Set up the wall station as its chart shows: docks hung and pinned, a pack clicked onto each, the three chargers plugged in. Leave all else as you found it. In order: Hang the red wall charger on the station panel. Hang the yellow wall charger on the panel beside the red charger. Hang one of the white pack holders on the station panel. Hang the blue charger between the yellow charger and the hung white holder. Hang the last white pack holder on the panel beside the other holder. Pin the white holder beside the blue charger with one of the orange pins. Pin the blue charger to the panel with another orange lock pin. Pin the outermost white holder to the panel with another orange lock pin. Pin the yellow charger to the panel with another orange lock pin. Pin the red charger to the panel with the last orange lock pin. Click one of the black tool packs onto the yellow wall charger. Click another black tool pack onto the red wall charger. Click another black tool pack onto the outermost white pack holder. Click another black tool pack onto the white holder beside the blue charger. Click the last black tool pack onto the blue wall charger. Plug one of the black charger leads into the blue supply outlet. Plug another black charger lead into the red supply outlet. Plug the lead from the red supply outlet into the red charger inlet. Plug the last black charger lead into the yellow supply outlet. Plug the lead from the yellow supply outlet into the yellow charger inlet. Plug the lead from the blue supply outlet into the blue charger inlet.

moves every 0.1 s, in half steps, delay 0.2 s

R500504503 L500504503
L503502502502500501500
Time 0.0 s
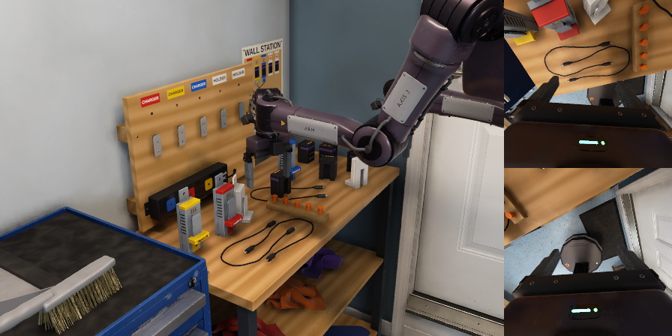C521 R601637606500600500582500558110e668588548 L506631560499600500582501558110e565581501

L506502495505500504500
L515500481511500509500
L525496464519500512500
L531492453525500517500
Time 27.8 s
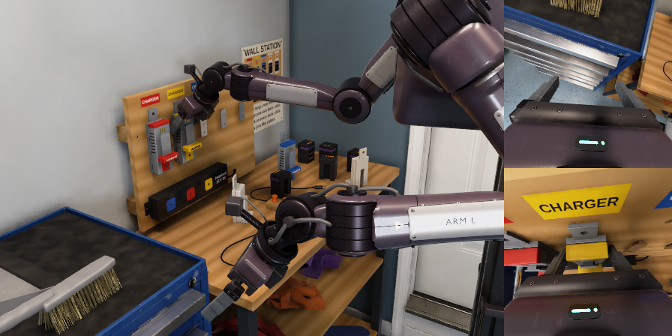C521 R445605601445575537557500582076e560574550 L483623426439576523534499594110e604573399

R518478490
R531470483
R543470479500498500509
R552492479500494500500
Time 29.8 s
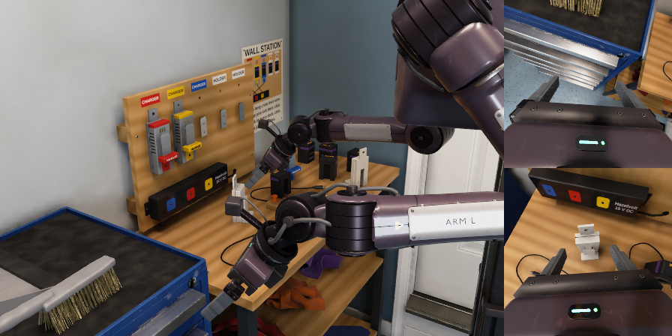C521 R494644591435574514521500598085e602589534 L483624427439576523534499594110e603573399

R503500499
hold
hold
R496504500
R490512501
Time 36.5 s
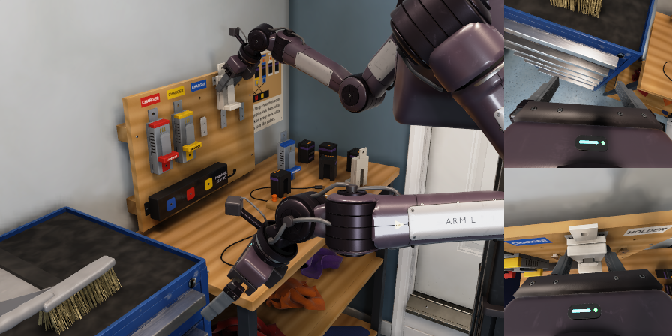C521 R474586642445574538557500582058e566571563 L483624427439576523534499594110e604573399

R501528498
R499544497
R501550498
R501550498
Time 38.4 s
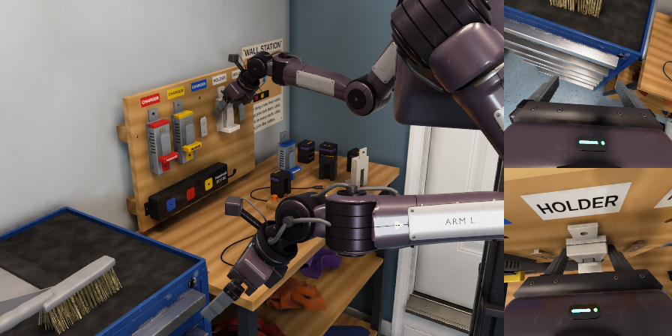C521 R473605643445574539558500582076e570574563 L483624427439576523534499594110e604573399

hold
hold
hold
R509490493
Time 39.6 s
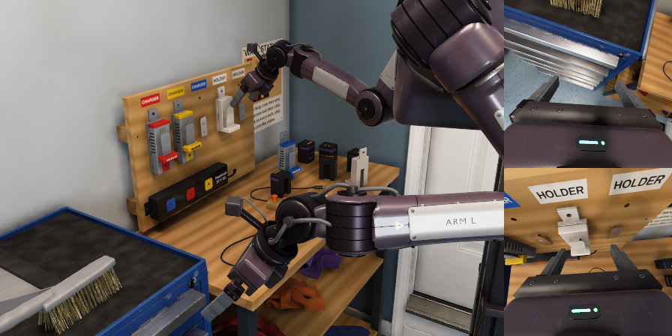C521 R490597641446574540559500580085e576579557 L483624426439576523534499594110e604573399

R574564525500506500500
R575566523500506500500
R575566523500506500500
R574566525501506498500
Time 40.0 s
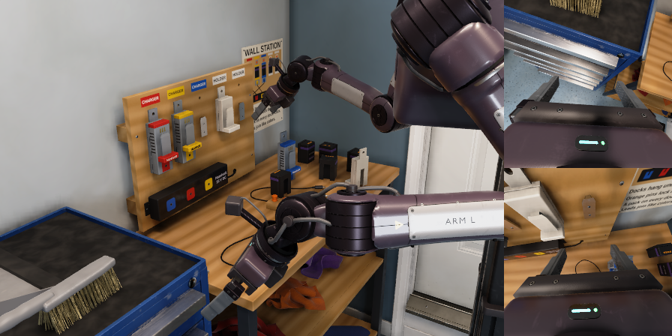C521 R506611647448574542563501578085e585583554 L483624427439576523534499594110e604573399

R572564524501506498500
R567558521500506500500
R559552518502506501500
R547542514
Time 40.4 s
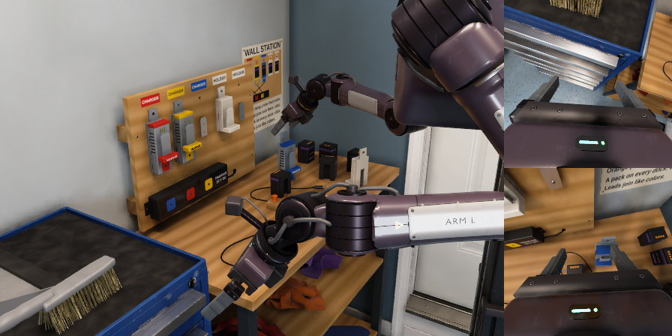C521 R522626653450575544566500575085e593585553 L483623427439576523534499594110e604573399

R537532508500502500500
R525520505
R517510503500502500500
R509502501
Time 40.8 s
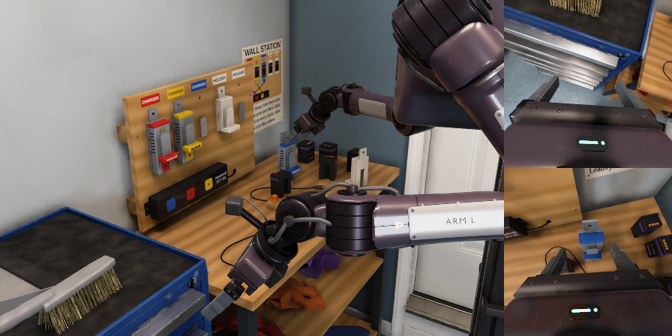C521 R531635656451574545568501573085e598585553 L483623427439576523534499594110e603573399

hold
hold
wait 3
R498496499
hold
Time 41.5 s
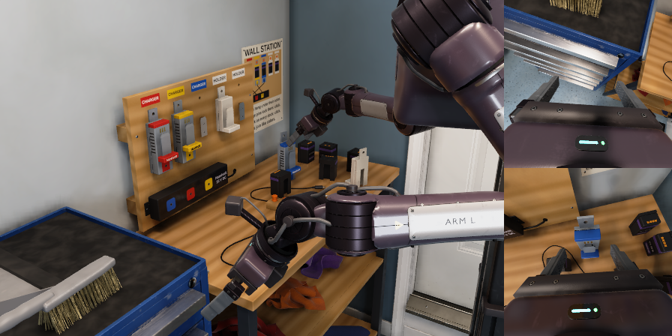C521 R533636657451574546569501573085e599585553 L483623427439576523534499594110e603573399

hold
R502498497
hold
R498500499
R496506502
R489516510
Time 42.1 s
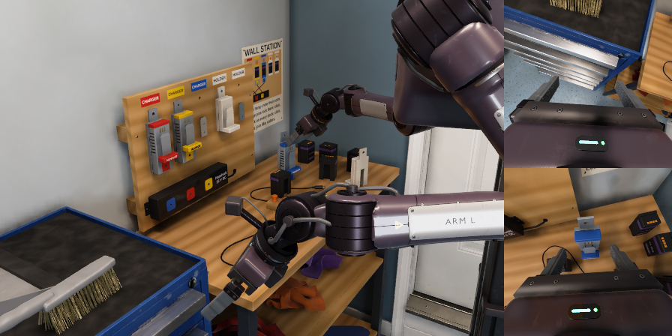C521 R532636657451574546569501573085e598585553 L483624427439576523534499594110e603573399

R482528515
R476534521
R478536522
R480532518
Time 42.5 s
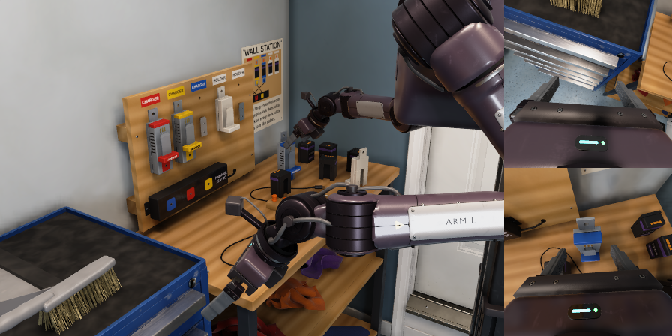C521 R530640659451574545568501573085e596583556 L483623427439576523534499594110e603573399

R484526516
R488518512503500499500
R493512505
R496504502
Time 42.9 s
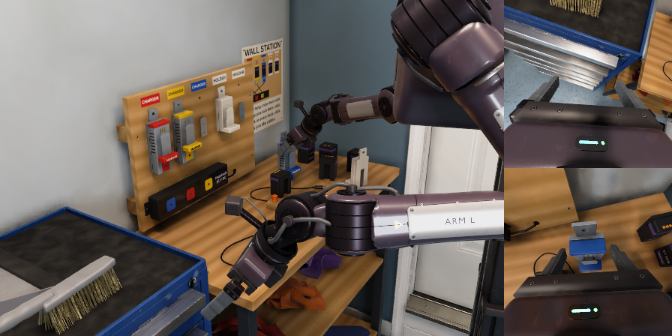C521 R525648664451574546568501573085e591579564 L483624427439576523534499594110e603573399

R500498500
hold
R500498496500500500460
R499498497500500500460
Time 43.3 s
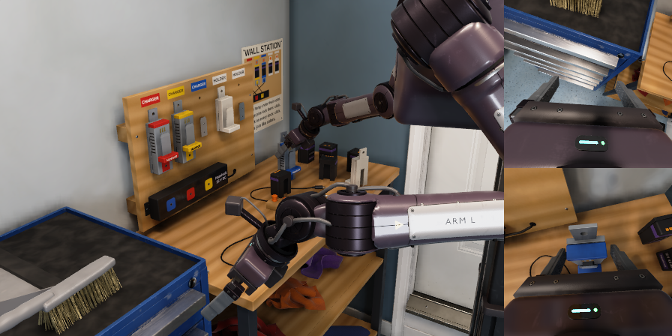C521 R524650666451574546568500573085e589577566 L483623427439576523534499594110e604573399

R501498498500500500460
R501496498500500500460
R502496497500500500460
R502496497500500500490
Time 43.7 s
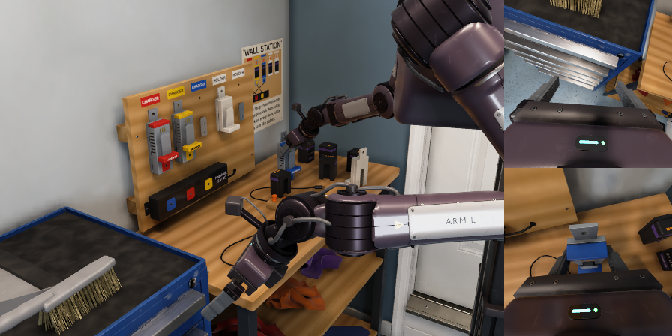C521 R524650666451574546568500573059e589577566 L483624427439576523534499594110e604573399

R502496497500500500490
R501496498500500500490
hold
hold
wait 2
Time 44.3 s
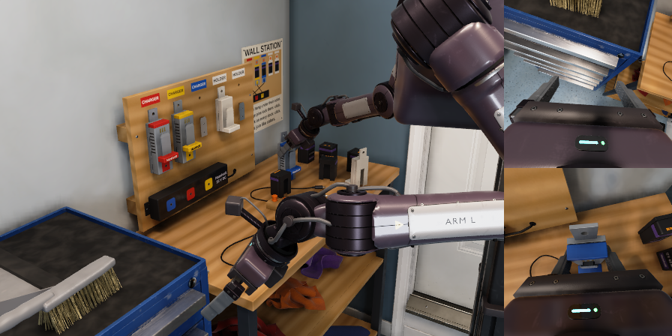C521 R524650666451574546568500573058e589577566 L483624427439576523534499594110e604573399

hold
R500478496
R497458494
R486440480
R472426465502498501500
R458422450500496500500
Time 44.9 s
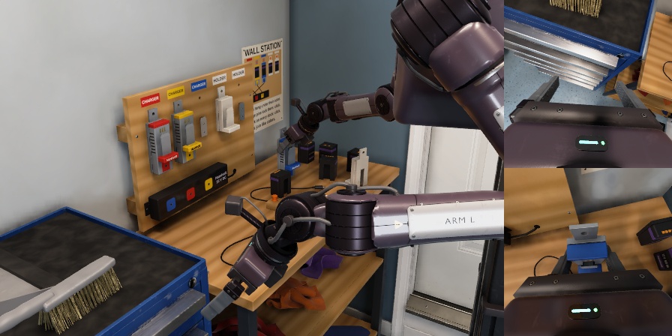C521 R523645665452574546569500573058e590578564 L483623427439576523534499594110e604573399

R448422442499494502500e486516461
R445424440500494500500
R445422440500496500500
R445422440500496500500
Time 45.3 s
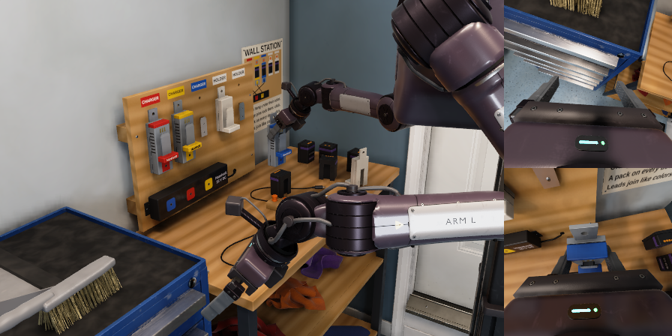C521 R513628654450574544566500575058e590583556 L483624427439576523534499594110e604573399

R445422440502494501500
R446422438502494501500
R446422438499496502500
R444422437499496502500
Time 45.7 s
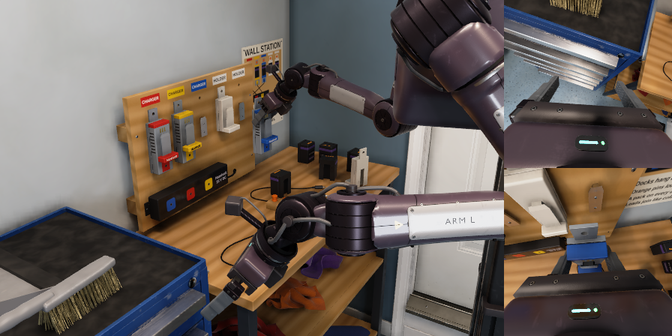C521 R501612641449574543564499577058e586585550 L483624427439576523534499594110e604573399

R443422439500494500500
R442424445500494500500
R438424452500496500500
R430430461500496500500
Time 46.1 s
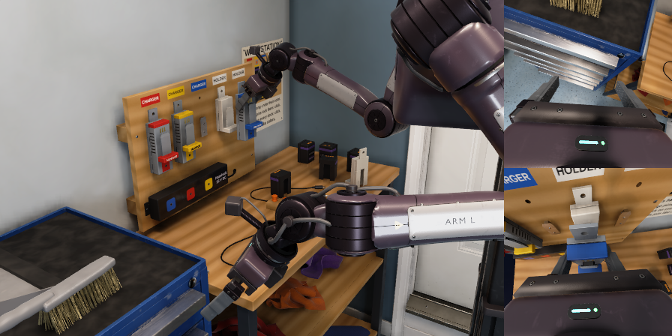C521 R488595628447575541561500579058e580584548 L483624427439576523534499594110e604573399

R425434470500496500500
R427442478500496500500
R436450483502496501500
R458464489
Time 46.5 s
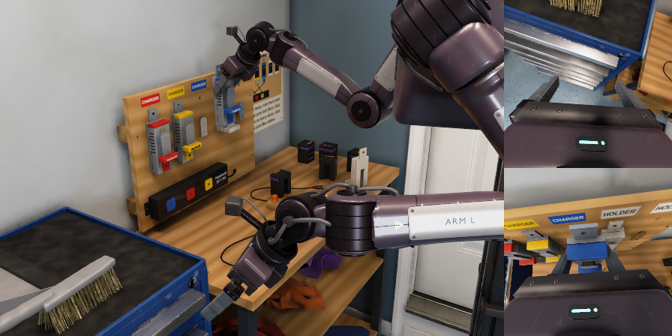C521 R472581620447575539559500581058e570579552 L483624427439576523534499594110e604573399

R476476493
R491488495
R499494497
hold
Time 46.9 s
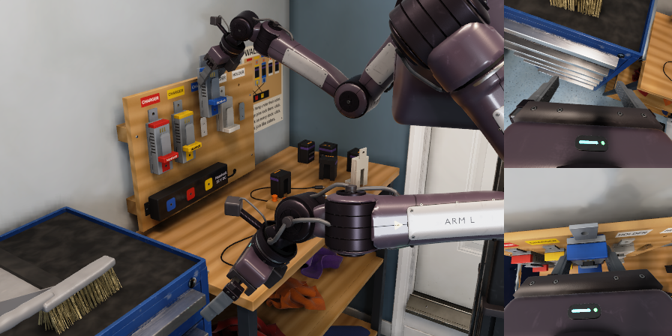C521 R463575619446575539558499582058e563573556 L483624427439576523534499594110e604573399

hold
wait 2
R504498498
hold
hold
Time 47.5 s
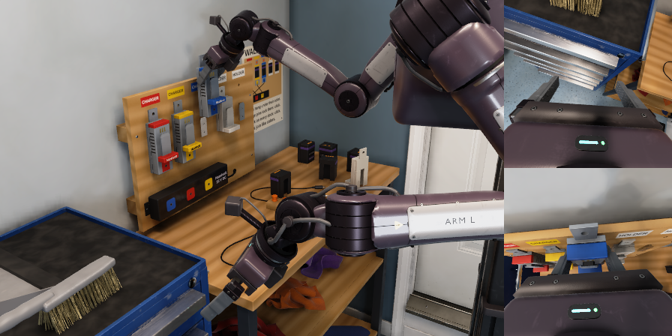C521 R463575619446575538558500582058e563573557 L483624427439576523534499594110e604573399

hold
R497498501
R491498507500498500500
R484500511
R483504513
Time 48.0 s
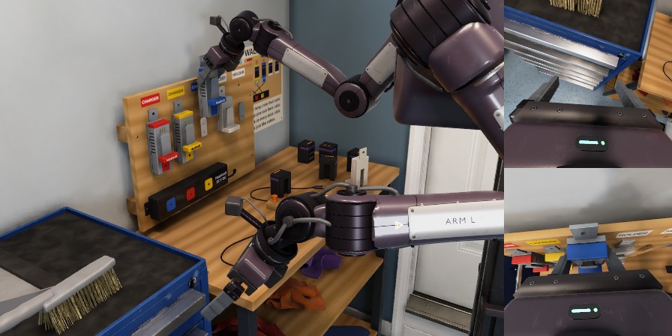C521 R463575619446575538557500582058e563573557 L483624427439576523534499594110e604573399

R488510509
R495516504
R500526500
R500538500
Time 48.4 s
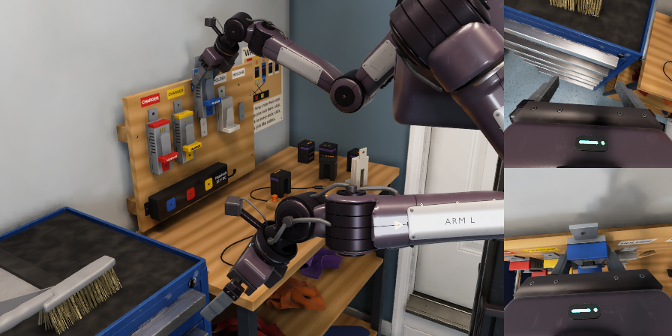C521 R459577622446575538557500582058e561570559 L483624427439576523534499594110e604573399

R500550500
R500560500
R500566500
R501564498
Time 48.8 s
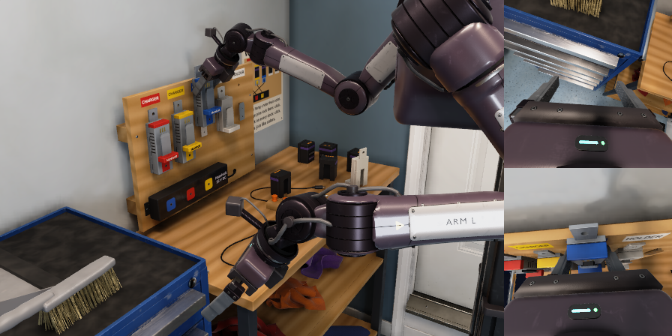C521 R459585622445575538557499582058e563572558 L483624426439576523534499594110e604573399

R501560498
R501548498499500502500
R501534498
R501520498
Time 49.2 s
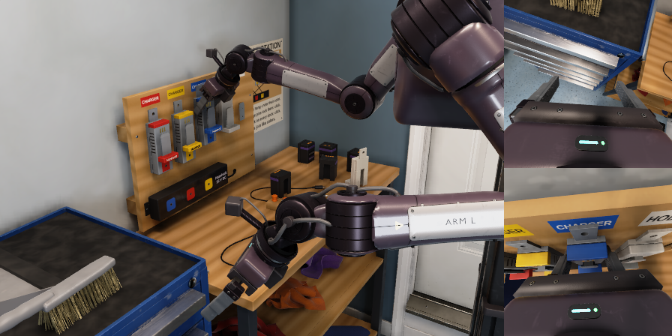C521 R459599622446575538557500582058e566574558 L483624427439576523534499594110e604573399

R503506499
hold
hold
R501504498500500500518
hold
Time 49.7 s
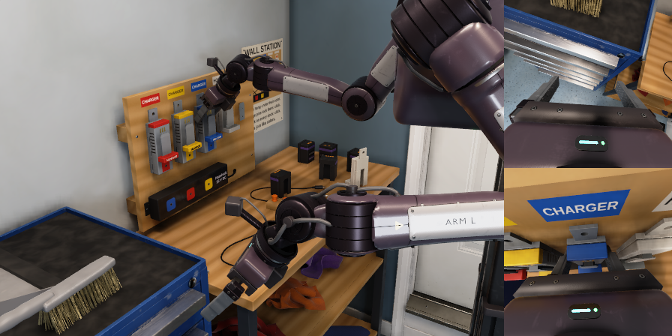C521 R459604622445575538557500582058e567575557 L483624426439576523534499594110e604573399

hold
hold
hold
hold
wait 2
